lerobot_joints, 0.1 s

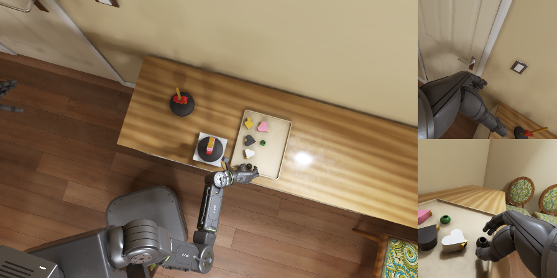R joints -35 19 31 99 -25 -65 128, 184 -623 29, 34 -43 -84, -58 -80 18, 34, tips 13 16 104, 20 62 105, 5 64 105, -8 34 55, -17 33 50. L joints 77 41 -54 106 72 -64 96, 564 38 490, 2 -85 -53, -97 -15 20, 81, tips 13 10 103, 18 -89 104, 3 -89 105, -11 -90 102, -24 -88 86. Torso joints 811. Base. Camera 192 -432 1357, 12 -4 -99, -27 -96 1
{"right_j1.pos": -35.1, "right_j2.pos": 19.4, "right_j3.pos": 31.3, "right_j4.pos": 98.8, "right_j5.pos": -25.3, "right_j6.pos": -65.2, "right_j7.pos": 128.5, "right_grip.pos": 42, "right_thumb_x.pos": 12.9, "right_thumb_y.pos": 15.9, "right_thumb_z.pos": 104.3, "right_index_x.pos": 19.8, "right_index_y.pos": 61.9, "right_index_z.pos": 105.4, "right_middle_x.pos": 5.2, "right_middle_y.pos": 63.6, "right_middle_z.pos": 104.8, "right_ring_x.pos": -8.3, "right_ring_y.pos": 33.8, "right_ring_z.pos": 55.4, "right_little_x.pos": -17.5, "right_little_y.pos": 32.5, "right_little_z.pos": 50.3, "left_j1.pos": 77.5, "left_j2.pos": 40.6, "left_j3.pos": -54.2, "left_j4.pos": 106.1, "left_j5.pos": 71.8, "left_j6.pos": -64.1, "left_j7.pos": 96.0, "left_grip.pos": 100, "left_thumb_x.pos": 12.6, "left_thumb_y.pos": 10.3, "left_thumb_z.pos": 103.3, "left_index_x.pos": 17.8, "left_index_y.pos": -89.0, "left_index_z.pos": 104.3, "left_middle_x.pos": 3.4, "left_middle_y.pos": -89.5, "left_middle_z.pos": 105.3, "left_ring_x.pos": -10.6, "left_ring_y.pos": -90.1, "left_ring_z.pos": 102.1, "left_little_x.pos": -23.6, "left_little_y.pos": -87.9, "left_little_z.pos": 85.7, "t1.pos": 811.0, "forward.pos": 0.0, "left.pos": 0.0, "turn_left.pos": 0.0}

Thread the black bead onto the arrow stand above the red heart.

{"right_j1.pos": -33.6, "right_j2.pos": 19.5, "right_j3.pos": 30.7, "right_j4.pos": 95.8, "right_j5.pos": -26.3, "right_j6.pos": -63.6, "right_j7.pos": 129.3, "right_grip.pos": 32, "right_thumb_x.pos": 12.9, "right_thumb_y.pos": 19.9, "right_thumb_z.pos": 104.3, "right_index_x.pos": 19.8, "right_index_y.pos": 56.9, "right_index_z.pos": 105.4, "right_middle_x.pos": 5.2, "right_middle_y.pos": 59.6, "right_middle_z.pos": 104.9, "right_ring_x.pos": -9.3, "right_ring_y.pos": 33.8, "right_ring_z.pos": 55.4, "right_little_x.pos": -17.5, "right_little_y.pos": 33.5, "right_little_z.pos": 50.3, "left_j1.pos": 77.5, "left_j2.pos": 40.6, "left_j3.pos": -54.2, "left_j4.pos": 106.1, "left_j5.pos": 71.8, "left_j6.pos": -64.1, "left_j7.pos": 96.0, "left_grip.pos": 100, "left_thumb_x.pos": 12.6, "left_thumb_y.pos": 10.3, "left_thumb_z.pos": 103.3, "left_index_x.pos": 17.8, "left_index_y.pos": -89.0, "left_index_z.pos": 104.3, "left_middle_x.pos": 3.4, "left_middle_y.pos": -89.5, "left_middle_z.pos": 105.3, "left_ring_x.pos": -10.6, "left_ring_y.pos": -90.1, "left_ring_z.pos": 102.1, "left_little_x.pos": -23.6, "left_little_y.pos": -87.9, "left_little_z.pos": 85.8, "t1.pos": 811.0, "forward.pos": 0.0, "left.pos": 0.0, "turn_left.pos": 0.0}
